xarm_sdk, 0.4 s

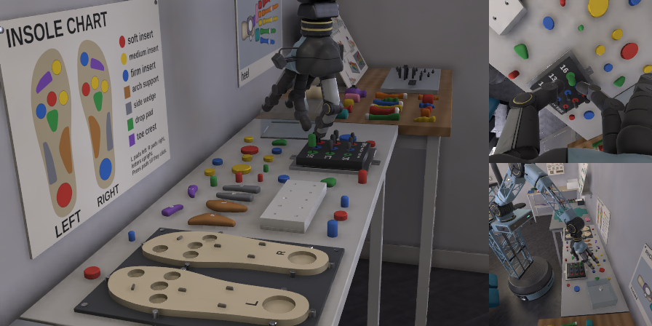R 812 -176 888, 5 -2 -100, 95 -31 5, 21, tips 0 -23 176, 30 122 159, 0 21 178, -30 121 161. Base. Camera 154 814 1210, 61 -72 -32, -77 -64 -3
arm.set_servo_cartesian([812.2, -176.0, 888.3, 176.9, 0.0, 71.8])
arm.set_gripper_position(116)
arm.move_thumb(0.0, -23.4, 176.3)
arm.move_index(30.3, 122.0, 159.5)
arm.move_middle(0.0, 20.7, 177.8)
arm.move_ring(-30.3, 120.8, 160.6)
base.move(0.0, 0.0, 0.0)

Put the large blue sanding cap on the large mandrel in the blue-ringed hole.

arm.set_servo_cartesian([766.5, -118.6, 896.0, 177.0, 0.1, 71.8])
arm.set_gripper_position(137)
arm.move_thumb(0.0, -25.4, 175.3)
arm.move_index(30.3, 125.6, 155.8)
arm.move_middle(0.0, 22.7, 177.8)
arm.move_ring(-30.3, 124.0, 157.6)
